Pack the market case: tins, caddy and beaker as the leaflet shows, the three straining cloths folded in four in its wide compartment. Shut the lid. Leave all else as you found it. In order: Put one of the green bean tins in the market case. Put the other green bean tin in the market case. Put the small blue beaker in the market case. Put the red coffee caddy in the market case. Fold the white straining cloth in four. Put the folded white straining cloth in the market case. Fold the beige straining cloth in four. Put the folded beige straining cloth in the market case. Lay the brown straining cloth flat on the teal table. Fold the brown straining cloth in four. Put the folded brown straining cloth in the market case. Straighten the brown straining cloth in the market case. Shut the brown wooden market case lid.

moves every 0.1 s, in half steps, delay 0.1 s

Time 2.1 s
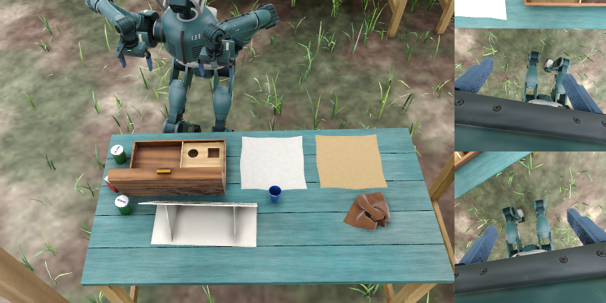C554 R387805585500600500403500524110e346764646 L473802565500600500403500523110e526768614

hold
R500496500 L500496500
R500484500e500484500 L500484500e500484500
R500468500e500466500 L500468500e500466500
R500456500e500456500 L500456500e500456500
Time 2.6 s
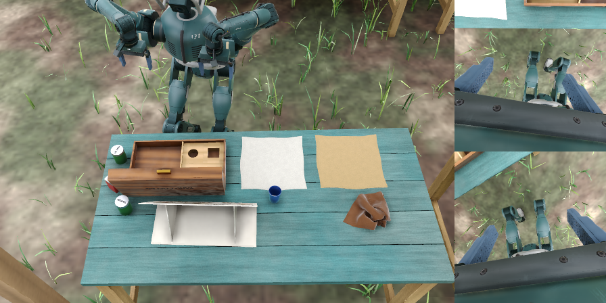C554 R387803585500600500403500524110e346763646 L473799565500600500403500523110e526767614

R500448500e503456499 L500448500e497456501
R500452500e503458499 L500452500e497458501
R500456500e500460500 L500456500e500460500
R500460500e500460500 L500460500e500460500
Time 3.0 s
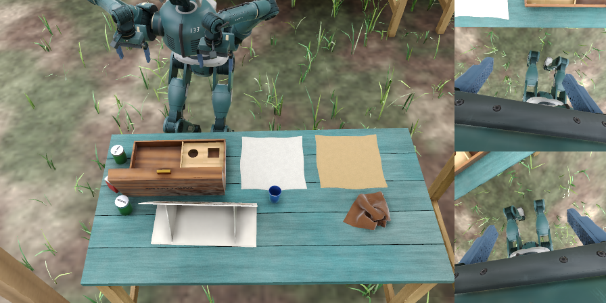C554 R387792585500600500403500524110e346754646 L473789565500600500403500523110e525757614

R500460500e500460500 L500462500e500460500
R500462500e500460500 L500464500e502460501
R500460500e500460500 L500460500e500460500
R500466500e497460501 L500464500e503462499
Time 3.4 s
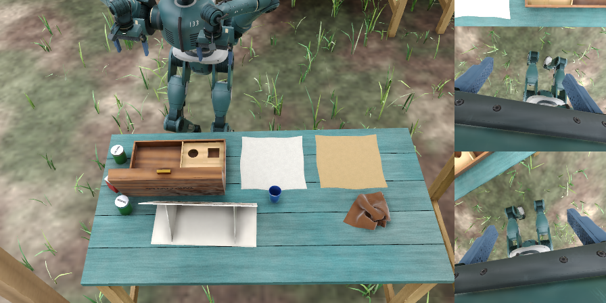C554 R387783585500600500403500524110e346745646 L473780565500600500403500523110e525748614

R500478500e496464499 L500476500e506466499
R500492500
hold
hold
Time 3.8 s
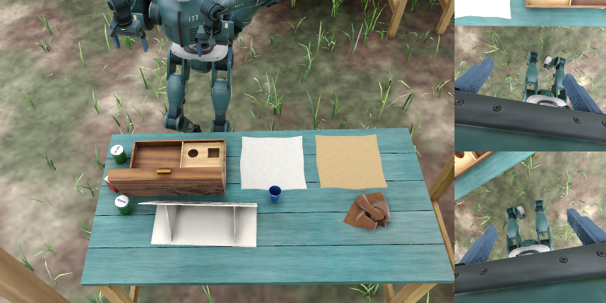C554 R387780585500600500403500524110e345738646 L473776565500600500403500523110e526742614

hold
hold
R498520484506518468464 L483518501500502500464e501510484
R499538468512536434500 L466538501e500524467
R494546458517546423500 L455546499e497526465
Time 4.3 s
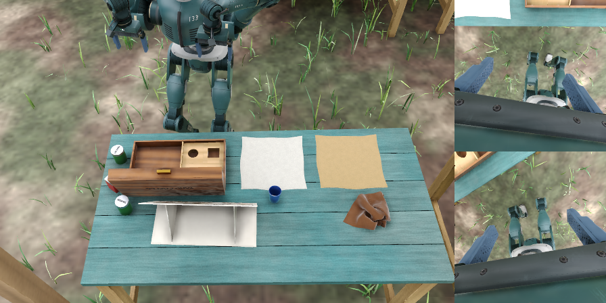C554 R387781584509600501404508528106e343740646 L472777565500600500403500523107e526743612

R493540460519548424500 L457544500500502500500
R495534461522550426500 L462542504
R493530460524550427500e432578508 L462544504500502500500
R489530455524550427500e441576514 L458544502500504500500
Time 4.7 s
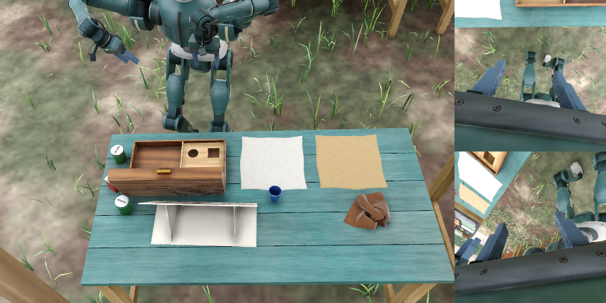C554 R386790576562578500438549562074e325757644 L462787565500600500403500524074e524746606

R486528455525550428500e446580517 L460544500
R483528456527550429500e452584519 L461544501500502500500
R478528453529550430500e460580521 L460546503500502500500
R472532448531554434500 L460544503
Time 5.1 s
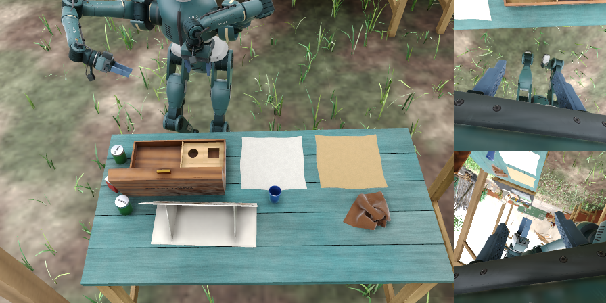C554 R383796566591536482496552585074e313774648 L454797565500600500404500526074e519747602

R466536449534556441500 L461544501500502500500
R461540450539558447500 L460544503500504500500
R457544448546560451500 L460544503
R455548452553558456500 L461544501499502502500e468506484
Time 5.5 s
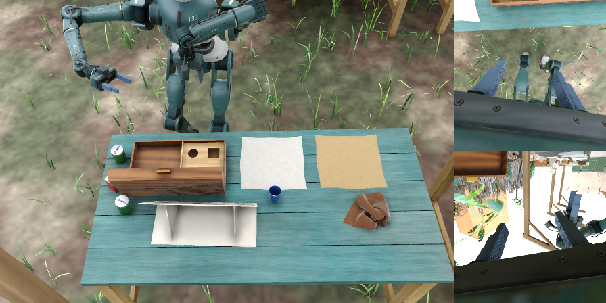C554 R375806553582502443556512582074e306792655 L444808566501600500404501528074e511749596

R455550456559556457500 L461544501e467506485
R454548461561554458500 L460544503500502500500e463508483
R453548467561554458500 L460544503500504500500e462510482
R453548474561554458500 L461544501e463512483
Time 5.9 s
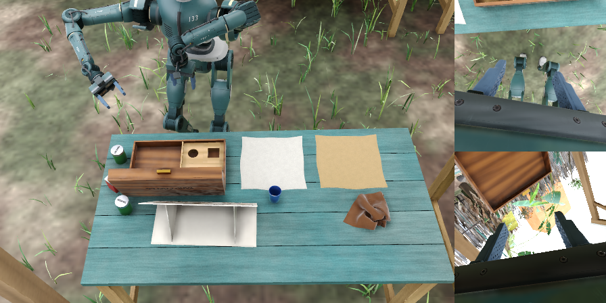C554 R366815545558509419578466552074e305796657 L436817566500600500404500530074e505750594

R452550478561552458500 L461544501e462514482
R450550482561552458500 L460544500500502500500e460516484
R450550484561554458500 L460544500500504500500e460518484
R452552493561554458500 L461546501e460518484
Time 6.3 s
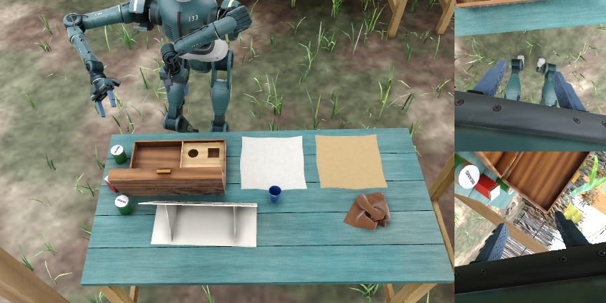C554 R354827540527538412567427489074e306801654 L426828567501600500405501532074e494754589

R453552498561552458500 L460544503499502502500e459518485
R455552504561548458500 L460544503e458520487
R457550508561544458500 L461544501500502500500e457524489
R461548515560540456500 L461544501500504500500e457526489
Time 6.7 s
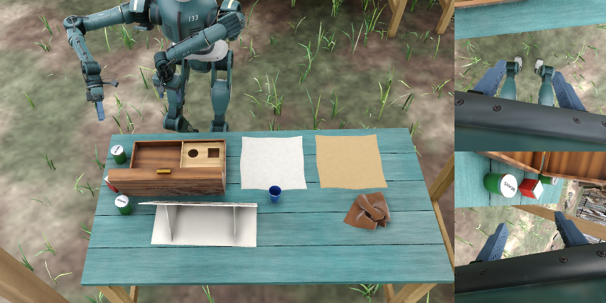C554 R345837539514566426533426441074e308799649 L418836567500600500406500533074e487757587

R464546522559536453500 L458544502e456526490
R465542525557532446500 L460544503e458526492
R469538525557530439500 L460546503500502500500e457530493
R473534527555528438500 L460544500e458532494
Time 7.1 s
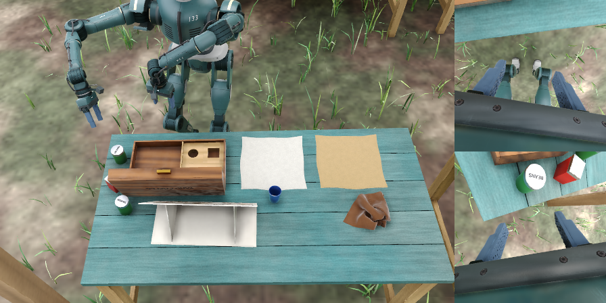C554 R336848544530586459485462409074e312801640 L409847567500600500406500535074e475765584

R475528524549526443500 L462540499499502502500e462530497
R483514515530516465500 L478526500499502502500e477516499
R494504506510506488500
hold
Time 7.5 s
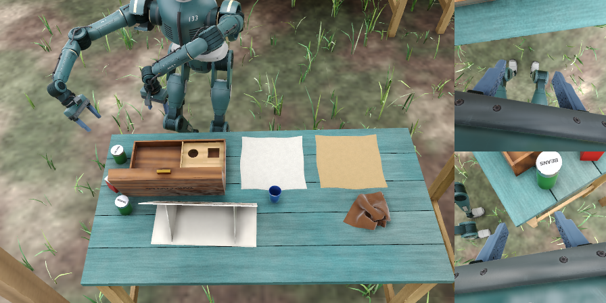C554 R332853548553581477464497407074e315804635 L402854568500600500407500536074e469769584

R500500500
hold
B500499501
B500498502
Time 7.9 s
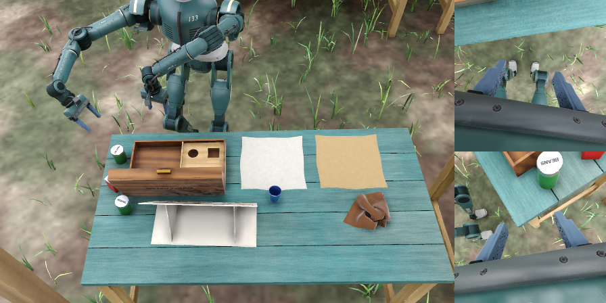C554 R332853548553581477463498407074e315805635 L403854568500600500407500536074e469769584

B500496503
B500495504
L497500501 B500493506
B500492508
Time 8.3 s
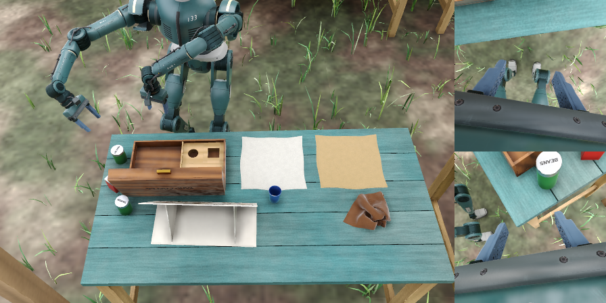C554 R332853547554581478464498407074e313804634 L402854568500600500406500535074e468769585

B501490509
B501488510
B501487511
L500500500 B500486513
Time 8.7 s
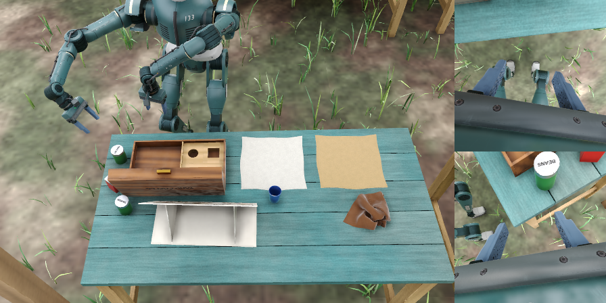C554 R331853545554581479467498406074e311804632 L400854567500600500405500532074e467769586

B500484514
B500483515
B501481516
B501480518
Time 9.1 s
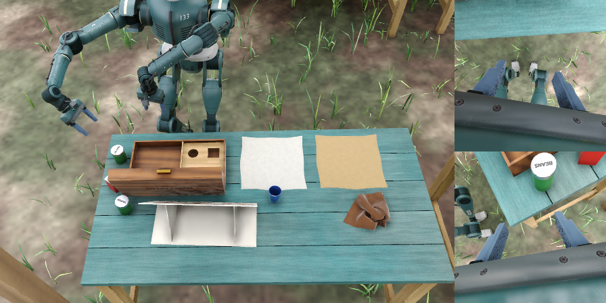C554 R330853542555581481471498404074e306804628 L398854567500600500404500528074e464769589

B501479519
B501477520
B501476521
B501475523
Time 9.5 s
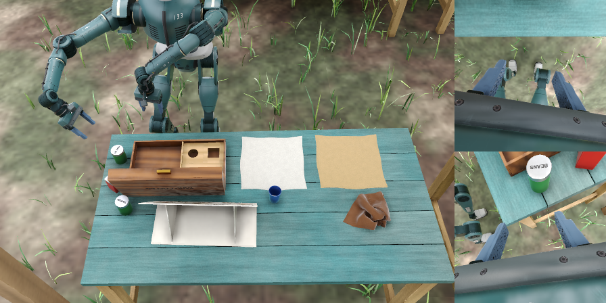C554 R328853538556581485477498403074e300804622 L395854567500600500403500523074e460769592

B501474524
B502472525
B502471525
B501470526
